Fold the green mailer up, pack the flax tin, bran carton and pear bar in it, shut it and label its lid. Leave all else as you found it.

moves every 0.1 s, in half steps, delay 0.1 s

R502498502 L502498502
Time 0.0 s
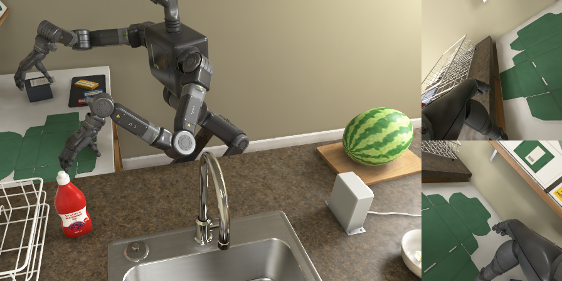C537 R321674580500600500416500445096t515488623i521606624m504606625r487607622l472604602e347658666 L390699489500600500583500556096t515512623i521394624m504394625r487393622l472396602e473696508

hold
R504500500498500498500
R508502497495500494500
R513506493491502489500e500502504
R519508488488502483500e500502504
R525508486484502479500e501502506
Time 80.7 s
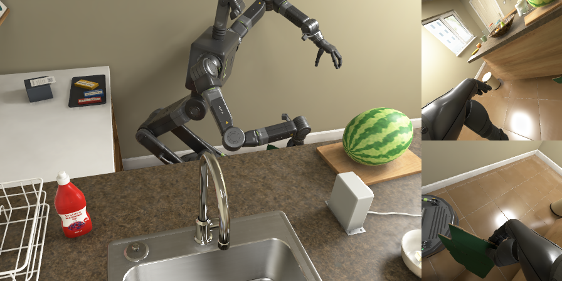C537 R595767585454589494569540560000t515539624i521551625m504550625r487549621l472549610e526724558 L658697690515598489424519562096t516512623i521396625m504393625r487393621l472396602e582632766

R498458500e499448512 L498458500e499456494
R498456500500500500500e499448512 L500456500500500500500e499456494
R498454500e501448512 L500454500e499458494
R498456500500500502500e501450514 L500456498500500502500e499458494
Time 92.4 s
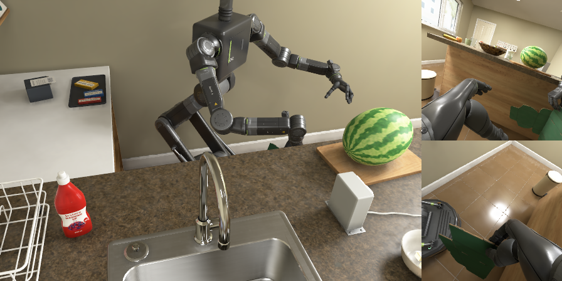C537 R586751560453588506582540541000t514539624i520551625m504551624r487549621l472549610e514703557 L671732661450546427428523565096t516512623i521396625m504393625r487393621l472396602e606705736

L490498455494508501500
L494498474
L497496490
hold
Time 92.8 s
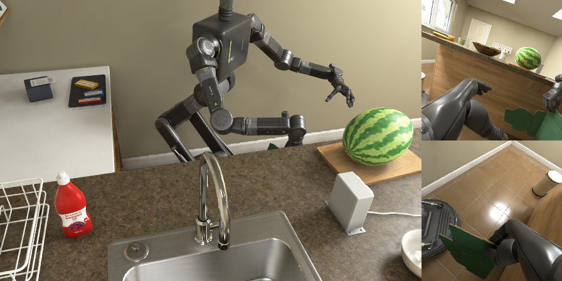C537 R586751560453588506582540541000t514539624i520551625m504551624r487549621l472549610e514703557 L670732653446544428431525567096t516512623i521396625m504393625r487393621l472396602e608706728

hold
L498498500
hold
hold
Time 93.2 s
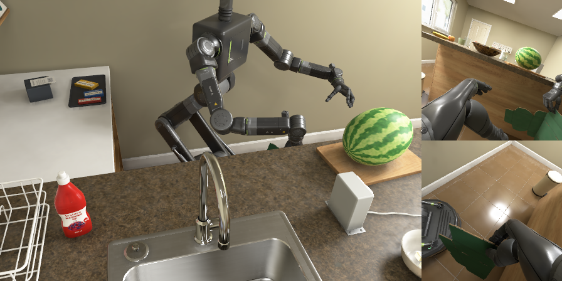C537 R586751560453588506582540541000t514539624i520551625m504551624r487549621l472549610e514703557 L670732653446544428430525567096t516512623i521396625m504393625r487393621l472396602e608707728

Rt503534482m500497498
hold
hold
hold
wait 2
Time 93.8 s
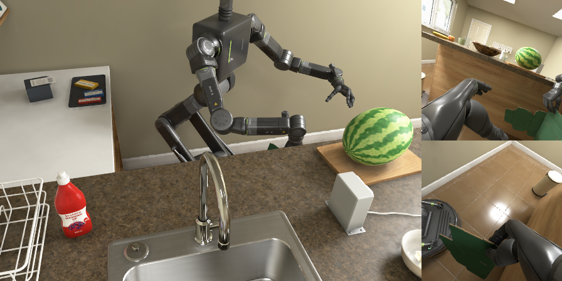C537 R586751560453588506582540541000t515539624i520551625m504551624r487549621l472549610e514703557 L670732653446544428430525567096t516512623i521396625m504393625r487393621l472396602e608707728

hold
hold
hold
hold
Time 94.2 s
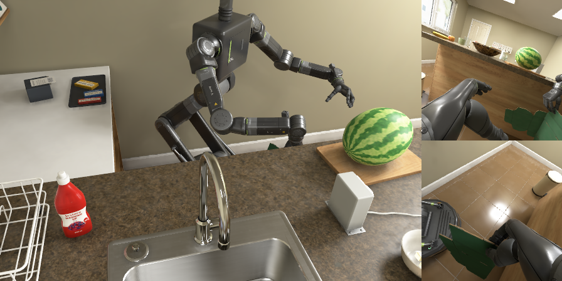C537 R586751560453588506582540541000t515539624i520551625m504551624r487549621l472549610e514703557 L670732653446544428430525567096t516512623i521396625m504393625r487393621l472396602e608707728

hold
hold
hold
hold
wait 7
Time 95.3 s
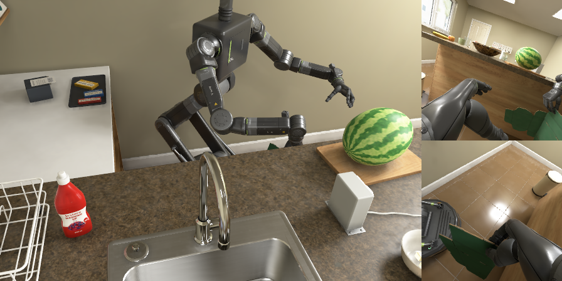C537 R586751560453588506582540541000t515539624i520551625m504551624r487549621l472549610e514703557 L670732653446544428430525567096t516512623i521396625m504393625r487393621l472396602e608707728

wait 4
R499484512502490496500
R498470524505482491500i498477487m501497499
R497462530507478489500
R495462531507476491500
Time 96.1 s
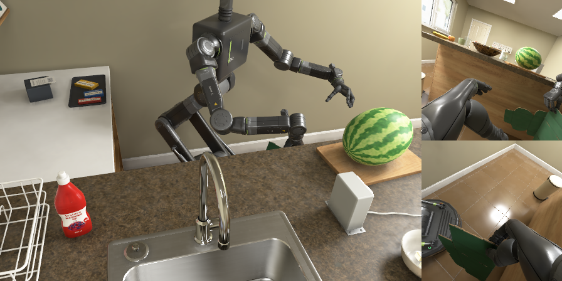C537 R586748562455589505580538546000t515539624i521551625m504551624r487549621l472549610e514703556 L670732653446544428430525567096t516512623i521396625m504393625r487393621l472396602e608707728

R495462533507476491500
R497462532507476489500m500498500
R497462530507476489500
R497462530507476491500
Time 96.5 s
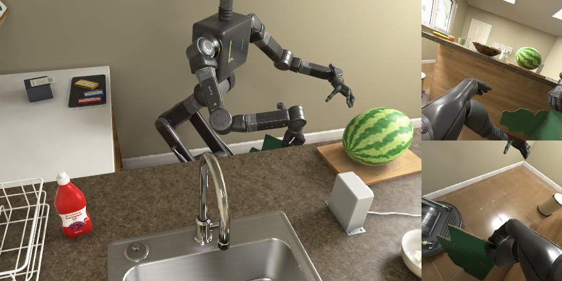C537 R586741568461592502574530560000t515539624i522550625m505551625r487549621l472549610e513702556 L670732653446544428430525567096t516512623i521396625m504393625r487393621l472396602e608707728

R497462530507476491500
R497464530507476491500
R497462530507476489500
R497462530507478489500
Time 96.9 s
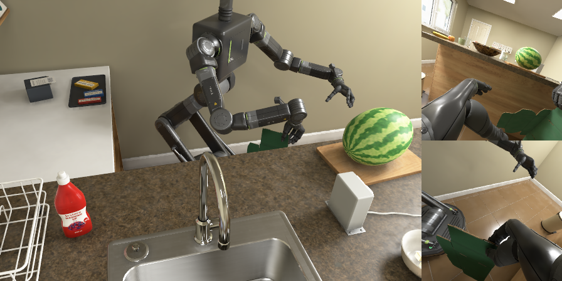C537 R586734574467594501564522573000t515539624i522550625m505551625r487549621l472549610e514702556 L670732653446544428430525567096t516512623i521396625m504393625r487393621l472396602e608707728

R497462530507476489500m500497498
R497462530509476491500
R497462530507476491500e509488493
R495464531507476491500e507480487
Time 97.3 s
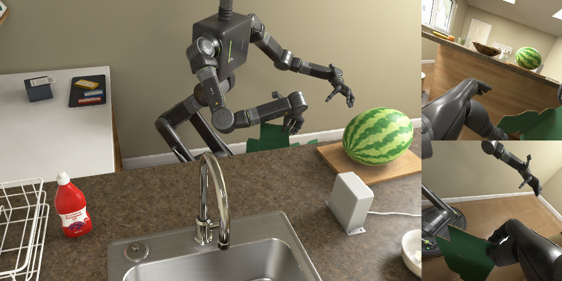C537 R586727580473596501553514584000t515539624i522550625m505551625r487549621l472549610e516701556 L670732653446544428430525567096t516512623i521396625m504393625r487393621l472396602e608707728

R495464531507476489500e509482489
R495462529509476489500e512488495
R497462528507478491500e514486495
R497464528507478491500e511478489
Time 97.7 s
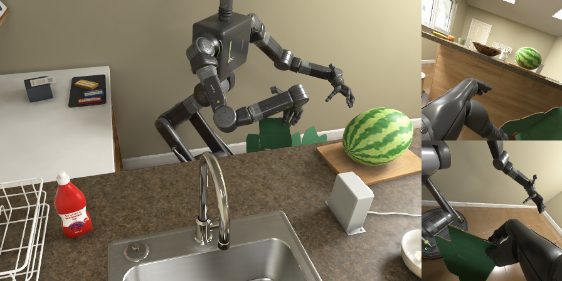C537 R586721586480598501539507592000t515539624i522550625m505551625r487549621l472549610e518698554 L670732653446544428430525567096t516512623i521396625m504393625r487393621l472396602e608707728

R498476518505486493500e505482491
Re502492496
hold
hold
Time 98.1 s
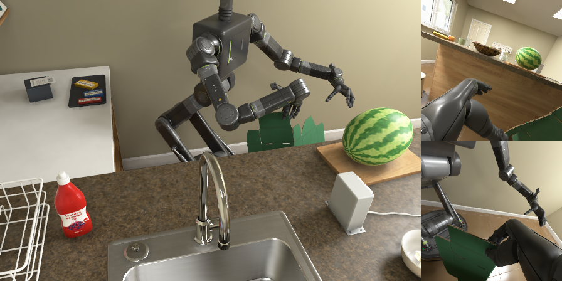C537 R586716590483599503530502595000t515539624i522550625m505551625r487549621l472549610e520695553 L670732653446544428430525567096t516512623i521396625m504393625r487393621l472396602e608706728

hold
hold
R496498500
hold
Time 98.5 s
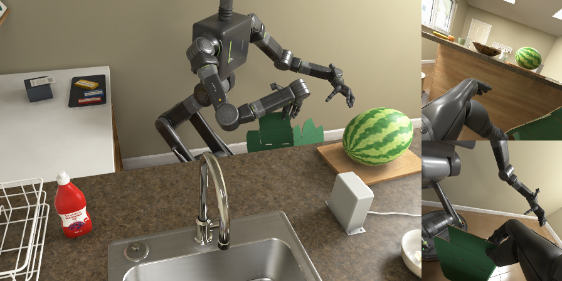C537 R586716590483599503530502595000t515539624i522550625m505551625r487549621l472549610e520695553 L670732653446544428430525567096t516512623i521396625m504393625r487393621l472396602e608707728

hold
hold
hold
hold
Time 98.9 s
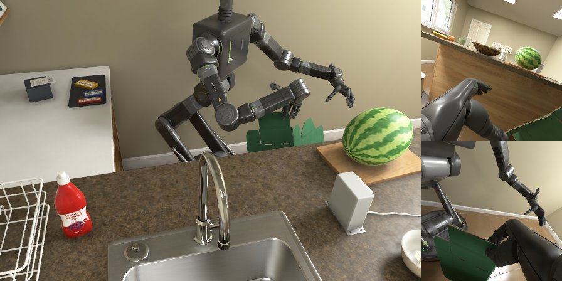C537 R586716590483599503530502595000t515539624i522550625m505551625r487549621l472549610e519695553 L670732653446544428430525567096t516512623i521396625m504393625r487393621l472396602e608707728

hold
Rt504534483r502493496
hold
hold
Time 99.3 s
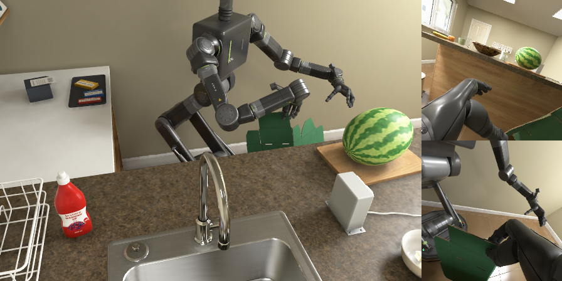C537 R586716590483599503530502595000t515539624i522550625m505551625r487549621l472549610e519695553 L670732653446544428430525567096t516512623i521396625m504393625r487393621l472396602e608707728

hold
hold
hold
hold
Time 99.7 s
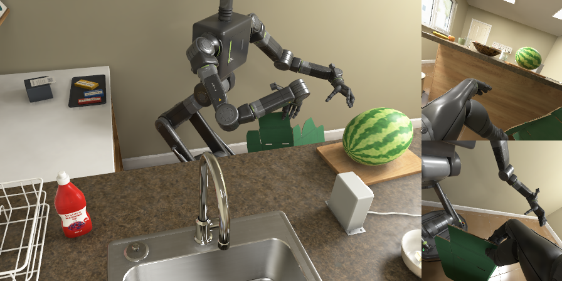C537 R586716590483599503530502595000t515539624i522550625m505551625r488549621l472549610e519695553 L670732653446544428430525567096t516512623i521396625m504393625r487393621l472396602e608707728

hold
hold
hold
hold
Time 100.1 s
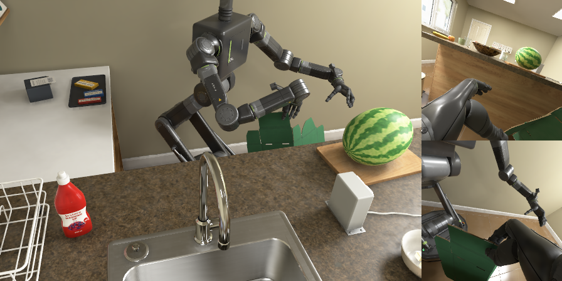C537 R586716590483599503530502595000t515539624i522550625m505551625r488549621l472549610e519695553 L670732653446544428430525567096t516512623i521396625m504393625r487393621l472396602e608707728

hold
hold
hold
hold
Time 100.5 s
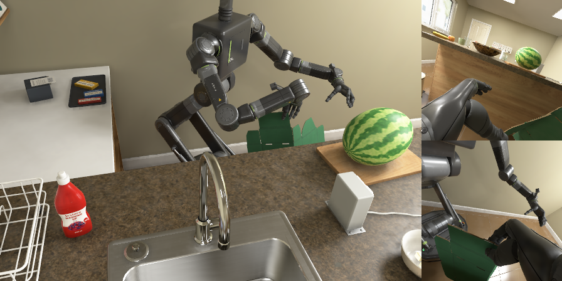C537 R586716590483599503530502595000t515539624i522550625m505551625r488549621l472549610e519695553 L670732653446544428430525567096t516512623i521396625m504393625r487393621l472396602e608707728

hold
hold
hold
hold
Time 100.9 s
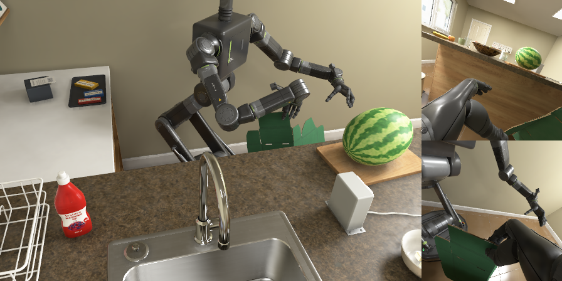C537 R586716590483599503530502595000t515539624i522550625m505551625r488549621l472549610e519695553 L670732653446544428430525567096t516512623i521396625m504393625r487393621l472396602e608707728

hold
hold
hold
hold
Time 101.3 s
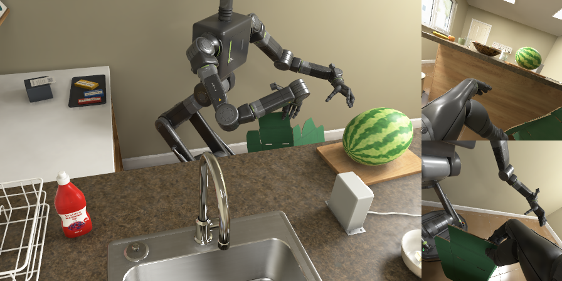C537 R586716590483599503530502595000t515539624i522550625m505551625r488549621l472549610e519695553 L670732653446544428430525567096t516512623i521396625m504393625r487393621l472396602e608707728

hold
hold
hold
hold
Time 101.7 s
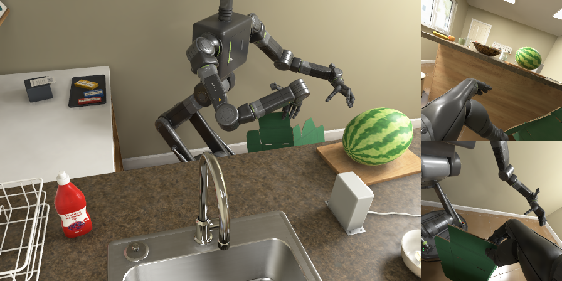C537 R586716590483599503530502595000t515539624i522550625m505551625r488549621l472549610e519695553 L670732653446544428430525567096t516512623i521396625m504393625r487393621l472396602e608707728

hold
hold
hold
hold
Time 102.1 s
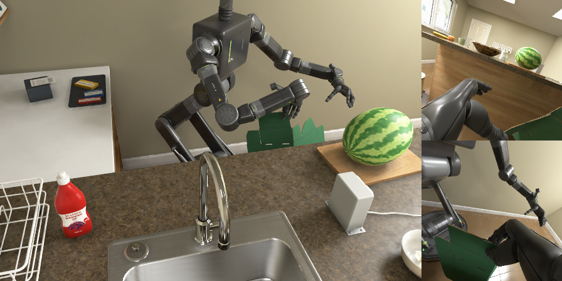C537 R586716590483599503530502595000t515539624i522550625m505551625r488549621l472549610e519695553 L670732653446544428430525567096t516512623i521396625m504393625r487393621l472396602e608707728

hold
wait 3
Rt504534482i497478488r501494497
hold
hold
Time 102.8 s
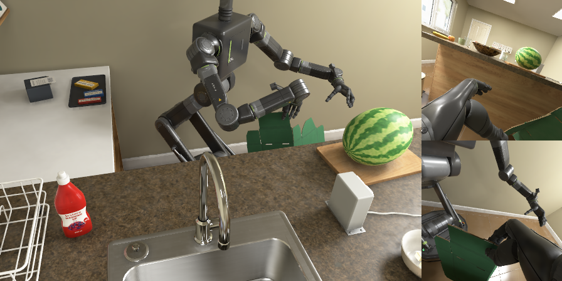C537 R586716590483599503530502595000t515539624i521550625m505551625r488549621l472549610e519695553 L670732653446544428430525567096t516512623i521396625m504393625r487393621l472396602e608707728

hold
hold
hold
hold
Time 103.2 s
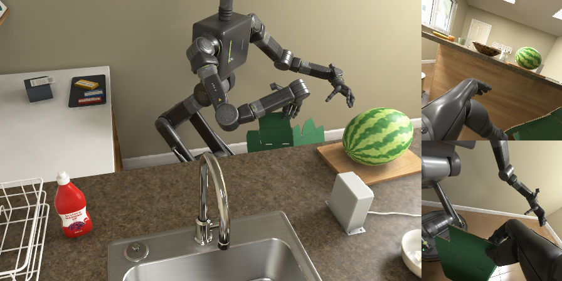C537 R586716590483599503530502595000t515539624i521551625m505551625r488549621l472549610e519695553 L670732653446544428430525567096t516512623i521396625m504393625r487393621l472396602e608707728

hold
hold
hold
hold
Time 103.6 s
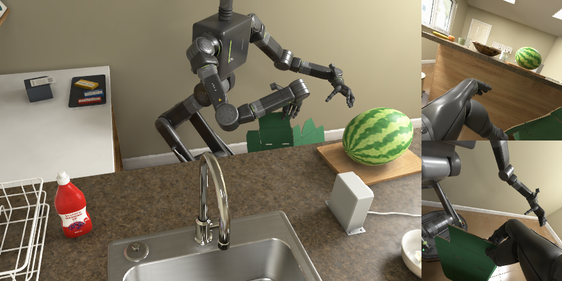C537 R586716590483599503530502595000t515539624i521551625m505551625r488549621l472549610e519695553 L670732653446544428430525567096t516512623i521396625m504393625r487393621l472396602e608707728

hold
hold
hold
hold
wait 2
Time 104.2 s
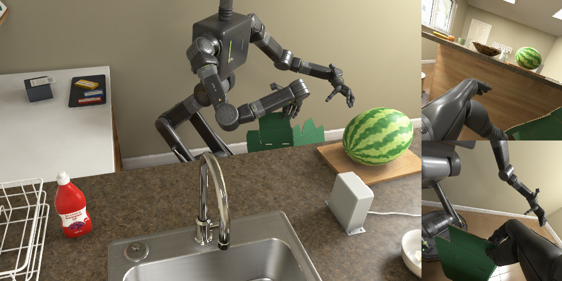C537 R586716590483599503530502595000t515539624i521551625m505551625r488549621l472549610e519695553 L670732653446544428430525567096t516512623i521396625m504393625r487393621l472396602e608707728

hold
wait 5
R496478500 L483514490494498501500t499489502i500505501m500506500r500506500l500503502
R494458503 L468532481488496503500t499484502i500511501m500511500r500511500l500507504
R492446503e508470483 L458544476486496505500t500484501i500510500m500511500r500512500l500508504
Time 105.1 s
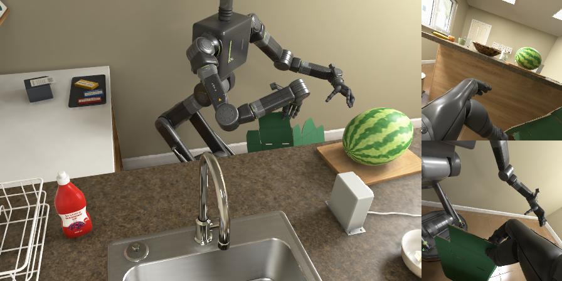C537 R586715590483599503530502595000t515539624i521551625m505551625r488549621l472549610e520695553 L669733653447543427430526567096t515510623i521398625m504395625r487395621l472396602e607707728

R492448503e506462477 L458542476486496505500t500490500i500506499m500512500r500513500l501508504
R494448501e506462479 L457542474486496505500t500497500i500507499m500511500r500506500l501509503
R494448501e509470487 L462540476486496505500t500498500i500503500m500505500r500505500
R492446503e509466487 L474526484490498503500i500504500m500503500r500503500l500503501
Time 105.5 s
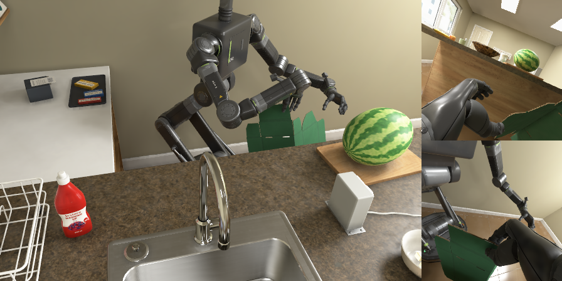C537 R585705591483599503530502595000t515539624i521551625m505551625r488549621l472549610e521689549 L661741647447534422427530562069t515494625i521410626m504410625r487410621l473407608e600715725

R492448503e506460483 Lt500495500i500499500m499500500l500501501
R494446503e507462485 Lt500499500i500501500m500501500
R494450503e509470491 Lt500497500i500502500m500502500
R494466503 Lt500502500i500502500m500501500
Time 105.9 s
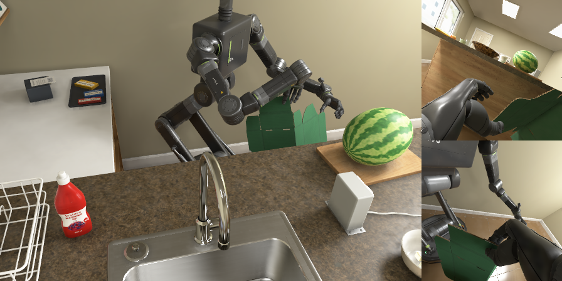C537 R584695591483599503530502595000t515539624i521551625m505551625r488549621l472549610e522682546 L658745645448530420426531560064t515491625i521412626m504413626r488413621l473411609e598717723

L496498496
L489504485
L479508472
L474512462
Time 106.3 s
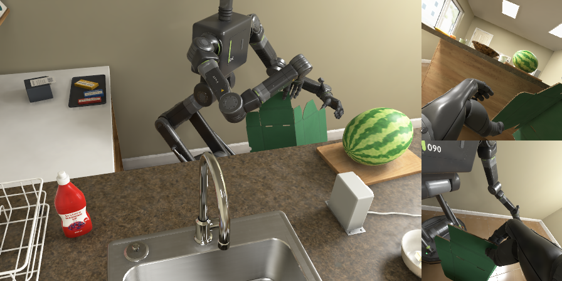C537 R584691592483599503530502595000t515539624i521551625m505551625r488549621l472549610e523679546 L657745645448530420426531560064t515492625i521414626m504414626r488413621l473411609e597717722

L472512460
L472512460
L472512462
L474512462
